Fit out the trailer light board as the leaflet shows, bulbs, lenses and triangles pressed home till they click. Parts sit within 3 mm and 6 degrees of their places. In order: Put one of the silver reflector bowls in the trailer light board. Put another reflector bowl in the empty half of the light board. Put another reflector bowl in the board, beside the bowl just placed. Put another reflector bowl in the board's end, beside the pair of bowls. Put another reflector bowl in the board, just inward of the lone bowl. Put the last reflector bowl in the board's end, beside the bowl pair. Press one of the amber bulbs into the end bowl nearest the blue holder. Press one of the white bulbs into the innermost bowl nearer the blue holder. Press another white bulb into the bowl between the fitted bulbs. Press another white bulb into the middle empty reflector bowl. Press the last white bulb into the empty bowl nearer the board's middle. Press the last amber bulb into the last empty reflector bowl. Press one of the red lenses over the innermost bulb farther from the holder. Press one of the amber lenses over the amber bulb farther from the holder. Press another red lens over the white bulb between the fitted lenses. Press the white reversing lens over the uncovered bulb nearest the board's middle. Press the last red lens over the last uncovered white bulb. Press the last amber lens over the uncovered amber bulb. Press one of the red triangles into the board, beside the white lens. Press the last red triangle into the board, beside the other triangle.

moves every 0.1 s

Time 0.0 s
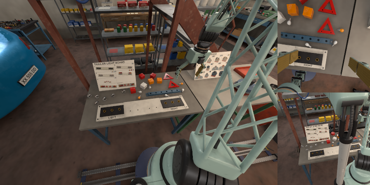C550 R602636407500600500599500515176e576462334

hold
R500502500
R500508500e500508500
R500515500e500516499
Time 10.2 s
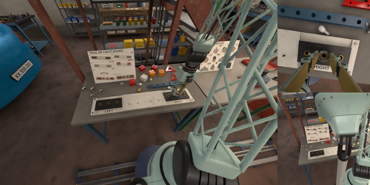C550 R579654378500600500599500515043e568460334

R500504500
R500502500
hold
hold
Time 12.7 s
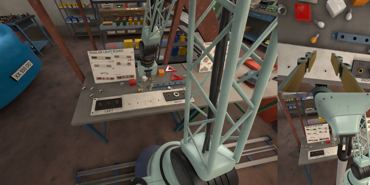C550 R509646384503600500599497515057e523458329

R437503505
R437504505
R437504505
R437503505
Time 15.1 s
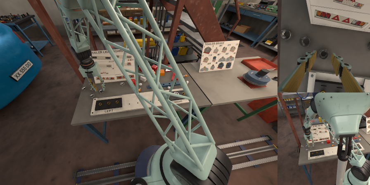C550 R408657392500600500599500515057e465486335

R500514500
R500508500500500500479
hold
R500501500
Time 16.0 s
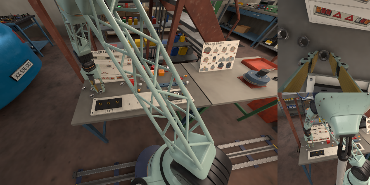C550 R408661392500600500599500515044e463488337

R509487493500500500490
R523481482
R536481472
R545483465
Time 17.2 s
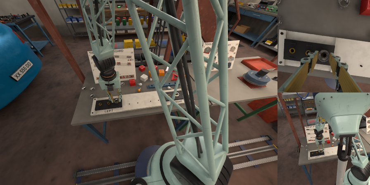C550 R452652358499600500599501515043e489462317

hold
R500500500
hold
hold
R500501500
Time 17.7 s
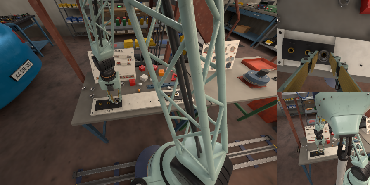C550 R452652358500600500599500515043e488462318

R500502499
R501505499
R501507500
R500507500
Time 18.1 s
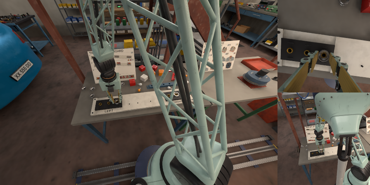C550 R452654358500600500599500515043e487463319

R500505500
R500503500
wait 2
R500500500
hold
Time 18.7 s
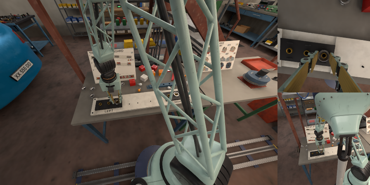C550 R452655358499600500599501515043e487464320

hold
hold
R500500500500500500510
hold
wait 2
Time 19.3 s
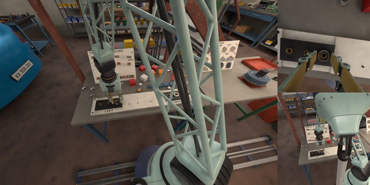C550 R452655358500600500599501515054e487464320

R500497500
R499490500
R494482504
R482474512
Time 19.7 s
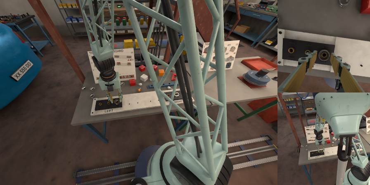C550 R451651359499600500599501515054e489462318

R468475521
R456488527
R448502532500500500503
R445508534
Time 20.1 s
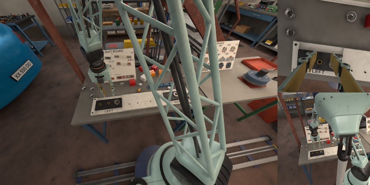C550 R434645369500600499599500515054e483465319

R446507534
R446507534
R446507533
R447506533
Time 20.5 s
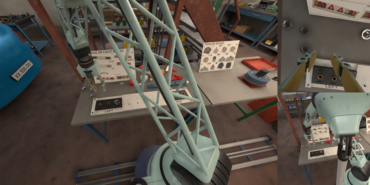C550 R411647384501600499599499515057e469478328

R447506533
R449506531
R456506527
R469505520
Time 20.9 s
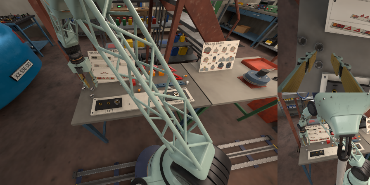C550 R391649397502600498599499515057e457492335

R482503512
R492502505
hold
hold
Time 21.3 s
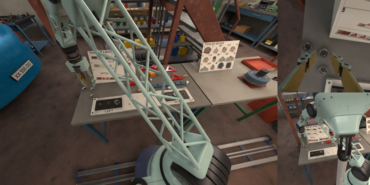C550 R386650400500600499599500515057e455495337

hold
R500510500
R500520499
R500525499
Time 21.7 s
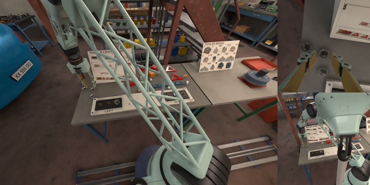C550 R386655400500600500599500515057e454496338

R500522500501499500500
R500514501
R500508500500500500479
hold
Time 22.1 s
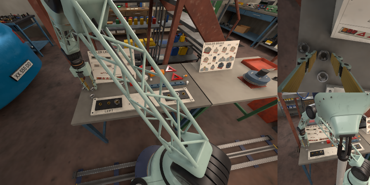C550 R386661400500600500599500516055e452500339

R499501500
hold
hold
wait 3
R502493498
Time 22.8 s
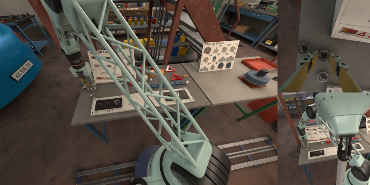C550 R386661400500600500599500515043e452500339

R506485495
R518477484
R530477473
R540481463
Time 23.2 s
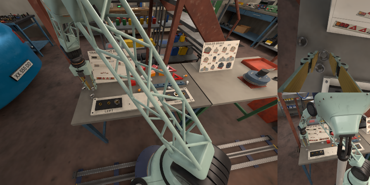C550 R393653393499600501599501515043e458489333

R545488460
R547493458
R547493458
R547494458
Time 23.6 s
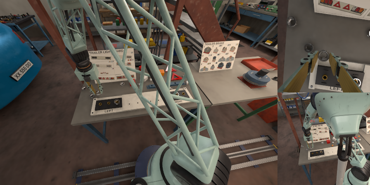C550 R412649376498600502599502515043e470474323

R546495458
R544498460
R540503464
R528509475
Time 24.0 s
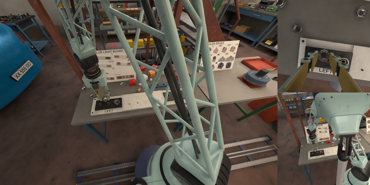C550 R431648359498600502599502515043e480464314

R515511487
R505509495
R501504499
hold
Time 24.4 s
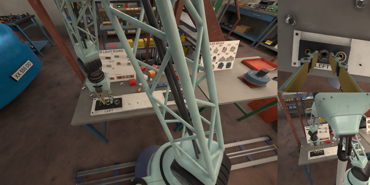C550 R435652355500600500599500515043e479465315

hold
R500501501
R501502501
R501505501
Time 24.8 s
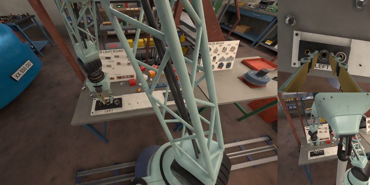C550 R435652355500600500599500515043e479465315

R500507500501501500500
R500507500
R500505500
R500503500
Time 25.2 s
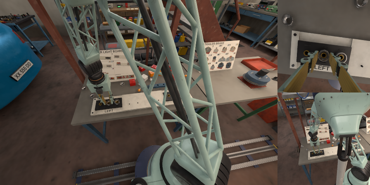C550 R435655355500600501599500514043e477467316

hold
hold
R500501500500499500510
hold
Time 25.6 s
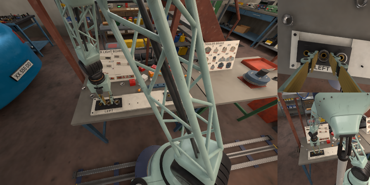C550 R435655355500600501599500515043e478467316

hold
hold
hold
hold
R499495501
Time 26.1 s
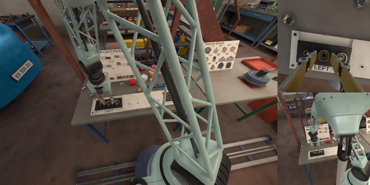C550 R435655355500600501599500515054e477467316

R498487501
R489479507
R474475518
R459481527
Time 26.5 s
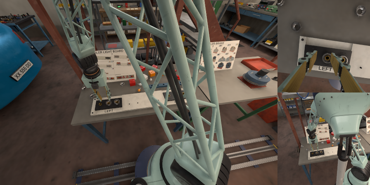C550 R428646361499600501599500515054e479464314

R450492532
R446502535500500500503
R445506536
R445507536
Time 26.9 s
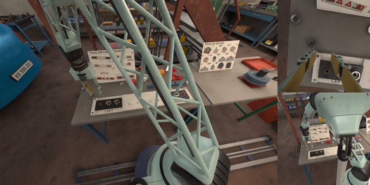C550 R405646375501600500599499515057e468474321

R445507537
R445507537501500502500
R445507536
R446507535
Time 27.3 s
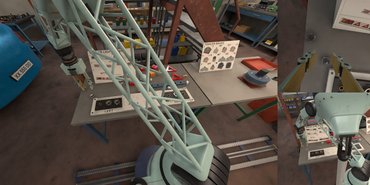C550 R382648391502600499599498515057e454490330

R448507534
R457506528
R470505519
R483503511
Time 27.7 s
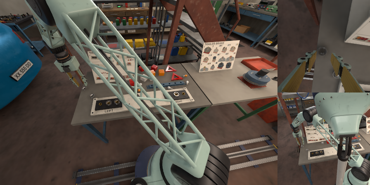C550 R366650401502600499599498515057e444506337

hold
R499501501
hold
hold
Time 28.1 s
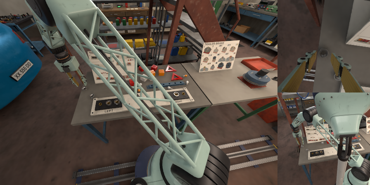C550 R365650402500600500599500515057e444506337

R500510500
R500520500
R500527500500501501500
R500524500
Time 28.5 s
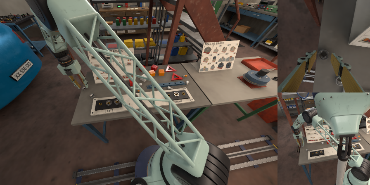C550 R365659402500600500599500514057e442509338

R500514500
R499507500501500500479
R500502500
hold
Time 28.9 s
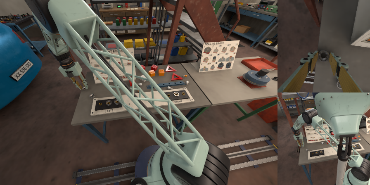C550 R365662402500600501599500514044e441511339

hold
R500501500
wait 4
R504494497
R510487491
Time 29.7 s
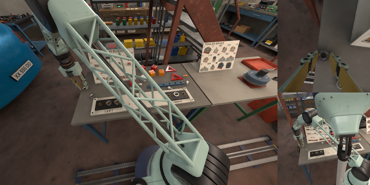C550 R366661401500600501599500514044e442510338

R523481479
R535482468
R543485460
R546488457
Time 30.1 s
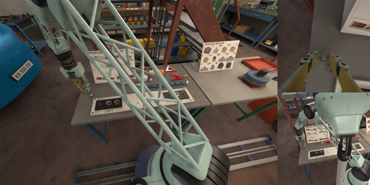C550 R379654389497600503599502514044e451493330

R548490456
R548491456
R548491456
R547492457
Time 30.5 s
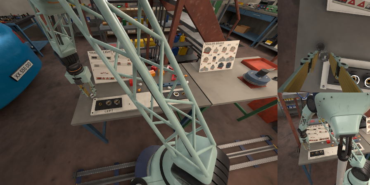C550 R400650370497600503599502514044e463477319

R546495458498499498500
R542500462
R529507473
R515511486
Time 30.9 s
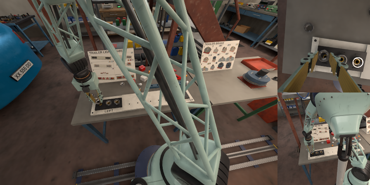C550 R417650355497600503599503515044e471467311

R505509495
R501503499
hold
hold
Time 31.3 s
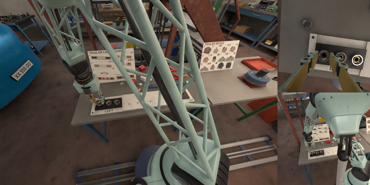C550 R418652353499600501599501515044e470469312

R501501500500500499500
R501502500
R500505500
R500508500
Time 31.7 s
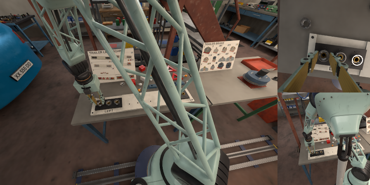C550 R418653353500600501599500515044e470469313

R500508500
R500505499
R500502499
hold
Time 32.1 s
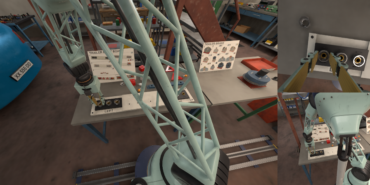C550 R418655353500600501599500515044e468470313

hold
R500500500
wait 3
R500500500500500500510
hold
hold
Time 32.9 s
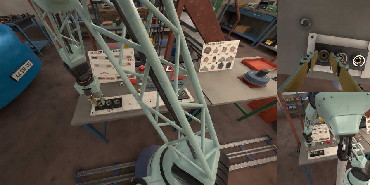C550 R419655353500600501599500515053e468470313

hold
R500497500
R499491501
R495483505
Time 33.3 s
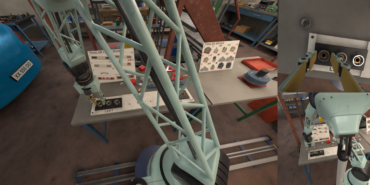C550 R419654353500600501599500515054e469469313

R484477515
R472479526
R462493536
R458507540499500499503
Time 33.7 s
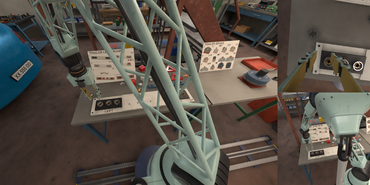C550 R408646363500600501599500515054e468471315

R458513540
R464511534
R474507523
R485505514
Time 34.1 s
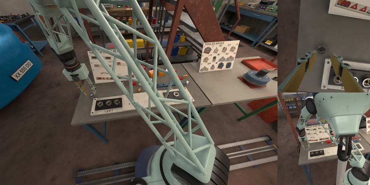C550 R393650377502600499599498515057e458484324

R494502506
hold
hold
hold
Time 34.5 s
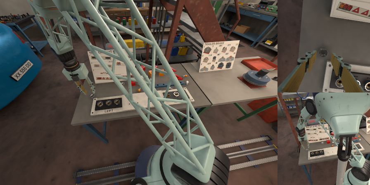C550 R391650379501600500599499515057e457484325

R499511500500500501500
R498520501500500502500
R498526501
R500522500
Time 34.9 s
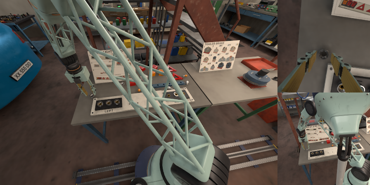C550 R391657379499600500599501515057e455488327

R500515500
R500507500500500500479
R500502499
hold
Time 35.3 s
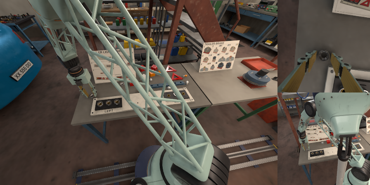C550 R391662379499600500599501515053e453490328

R500501500
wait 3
R500500500500500500490
hold
hold
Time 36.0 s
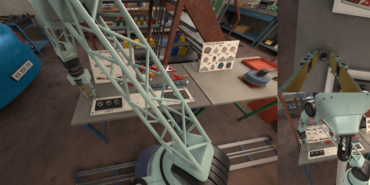C550 R391662379499600500599501515043e453490328

R500494500
R500486500
R500474500
R500467500
